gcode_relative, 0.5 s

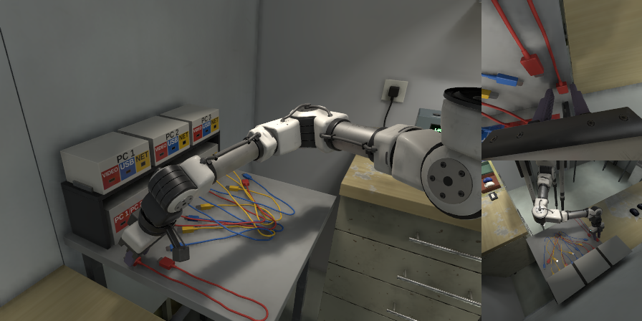R 747 228 26, 49 10 -87, -19 98 0, 32. Base. Camera 250 507 502, 56 -71 -43, -77 -63 3

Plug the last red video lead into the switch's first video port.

G91 G1 X4.7 Y0.8 Z-7.6 A0.0 B0.0 C0.0 S0.0
